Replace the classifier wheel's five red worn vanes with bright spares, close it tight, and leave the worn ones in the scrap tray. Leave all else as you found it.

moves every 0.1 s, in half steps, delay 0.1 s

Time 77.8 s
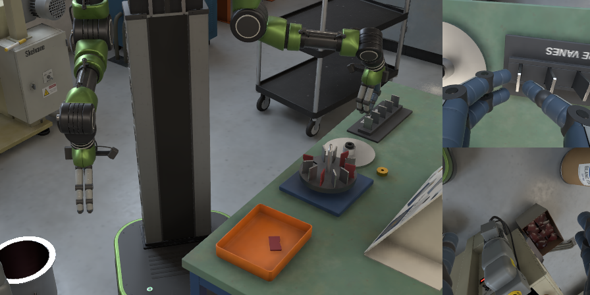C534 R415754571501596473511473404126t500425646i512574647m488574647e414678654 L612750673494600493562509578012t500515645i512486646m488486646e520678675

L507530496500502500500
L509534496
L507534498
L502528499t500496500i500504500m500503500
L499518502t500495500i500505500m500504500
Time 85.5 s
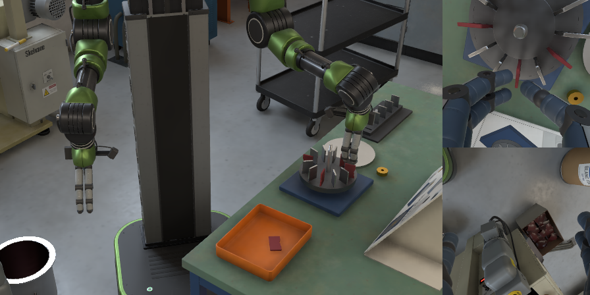C534 R415754571501596473511473404126t500425646i512574647m488574647e414678654 L586742597496600492542509591008t500513645i512488647m488488646e533676657

L498514499
L498530499500498500500
L498540499
L498538499t500497500i500504500m500503500
L499526502t500496500i500505500m500504500
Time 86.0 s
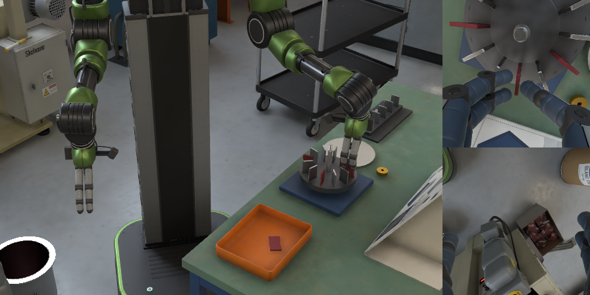C534 R415754571501596473511473404126t500425646i512574647m488574647e414678654 L586747597496600492541509591008t500513645i512488647m488488646e534676657

Li500505500
Lt500496500i500505500m500504500
L499498502t500501500i500501500m500504500
L499486502t500495498i500504498m500503499
L499472502t500489495i500509496m500507497
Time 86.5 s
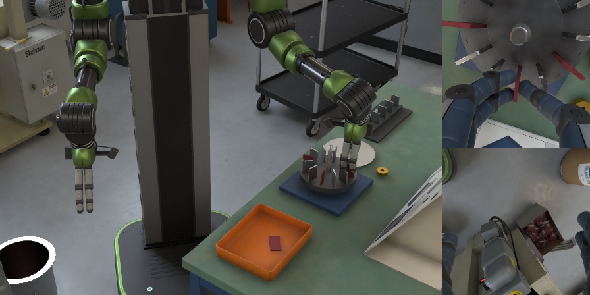C534 R415754571501596473511473404126t500425646i512574647m488574647e414678654 L586749597496600492541509591002t500511646i512492647m488492647e534676656

L499448502499500498500t500484492i500512494m500510495
L498430501495500496500
L492420498491506493500i500512495m500512495
L482424489488514492500
L461444468486536492500
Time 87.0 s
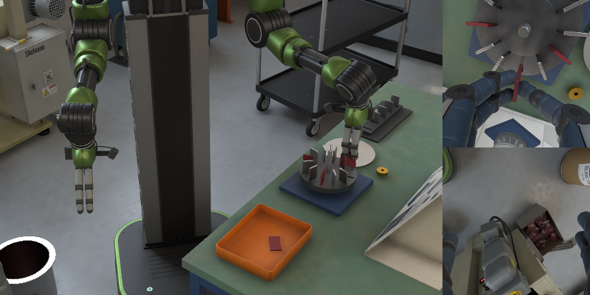C534 R415754571501596473511473404126t500425646i512574647m488574647e414678654 L585735596499599488544512589000t500508644i512493646m488493646e531677660

L438468446483560493500
L417494427478580488500
L405510416472592480500
L400524412466594472500
L397530409463596467500
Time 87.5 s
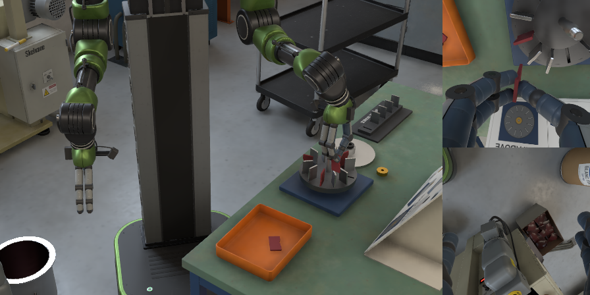C534 R415754571501596473511473404126t500425646i512574647m488574647e414678654 L571733582499597475581516556000t500508644i512493646m488493646e526678666

L396534411463594461500
L397536409464592457500
L399536410465590453500
L399536410464588449500
L400536412466584445500
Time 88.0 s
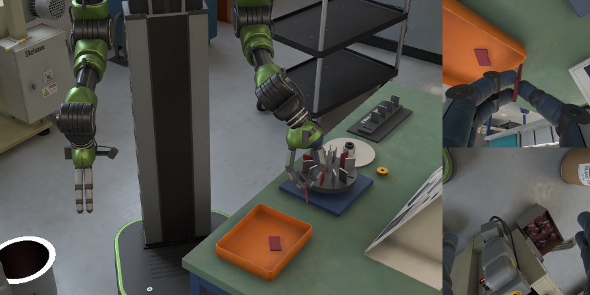C534 R415754571501596473511473404126t500425646i512574647m488574647e414678654 L549740562502587452599492489000t500508644i512493646m488493646e522678675

L399538414466580443500
L407536422471572446500
L415536431475562449500
L437536451482546462500
L457536469488530476500
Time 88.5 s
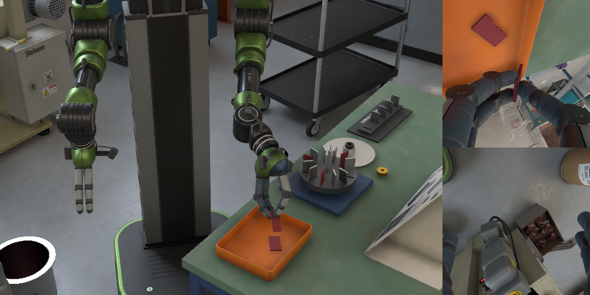C534 R415754571501596473511473404126t500425646i512574647m488574647e414678654 L530747544504574433569449448000t500508644i512493647m488493646e522678670

L479544486493516490500
L493550494
L498554501
L499546502t500487494i500512494m500512494
L499530502500500500500
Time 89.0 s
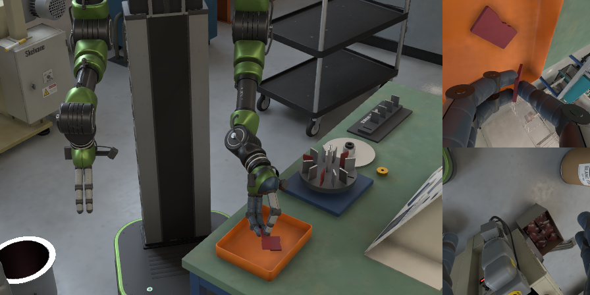C534 R415754571501596473511473404126t500425646i512574647m488574647e414678654 L526758541502570429560442444000t500508644i512493646m488493646e520677659

L499514502
hold
hold
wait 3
L502498501
hold
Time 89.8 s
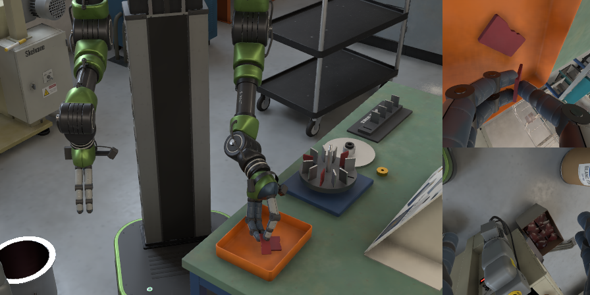C534 R415754571501596473511473404126t500425646i512574647m488574647e414678654 L526760541502571429560442444000t500508644i512493646m488493646e520677657

hold
hold
L501500502t500492497i500507497m500508497
Lt500499500i500501500m500501500
Lt500501500i500499500m500499500
L501496502t500502500i500498500m500497500
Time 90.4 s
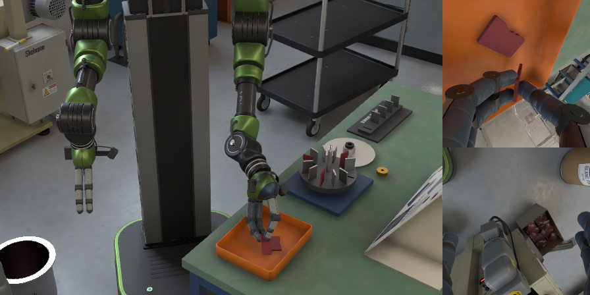C534 R415754571501596473511473404126t500425646i512574647m488574647e414678654 L526761541502571429560442444000t500509645i512493647m488492647e520677657

L500482508t500503499i500497499m500497499
L500466516t500503499i500496499m500496499
L501452519t500503500
L504444522502498501500t500501500i500496500m500497500
L524434527507494506500t500501501
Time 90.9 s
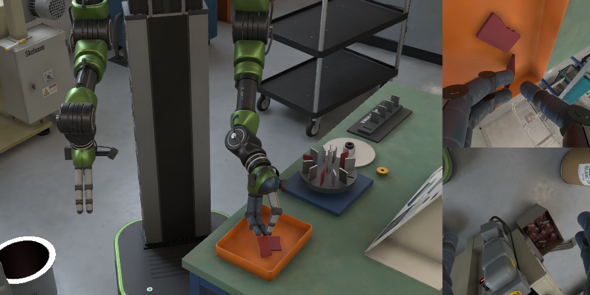C534 R415754571501596473511473404126t500425646i512574647m488574647e414678654 L526756542502571429560442444008t500513644i512488646m488488646e521678662

L546428538513488512500t500501501i500498501
L572434553522480519500
L590446564527474522500t500501500
L604464575533470524500t500501500
L612478581535466524500
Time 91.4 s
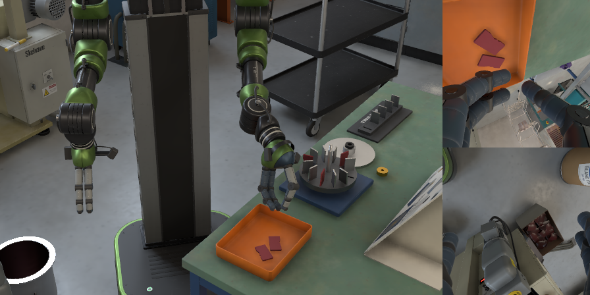C534 R415754571501596473511473404126t500425646i512574647m488574647e414678654 L537743551503578438570455445012t500515645i512485647m488486646e522678677

L616490584537464523500
L617498587538462521500
L617502587538460519500
L616504590536458518500
L613504596535456516500
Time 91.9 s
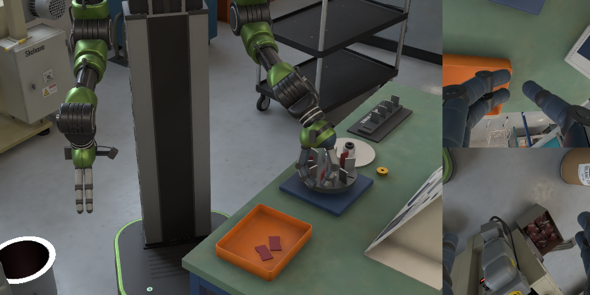C534 R415754571501596473511473404126t500425646i512574647m488574647e414678654 L565741571501593464590483461012t500515645i512485647m488486646e520678678

L609506601534454513500
L604506606530454510500
L598508612528454510500m500499501
L592508619525454509500
L586508624523452506500
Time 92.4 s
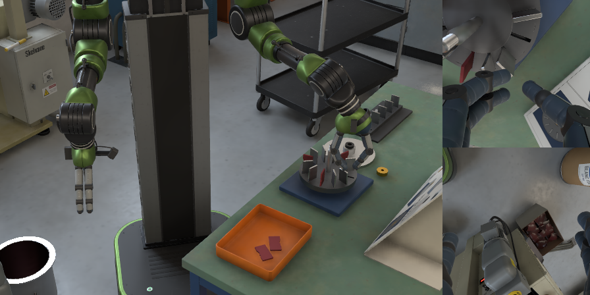C534 R415754571501596473511473404126t500425646i512574647m488574647e414678654 L585742591500599483599498487012t500515645i512485647m488486646e521678675

L578508630519452505500
L573508632515452504500
L563508638512454503500
L558508641508454502500
L549508644505454504500
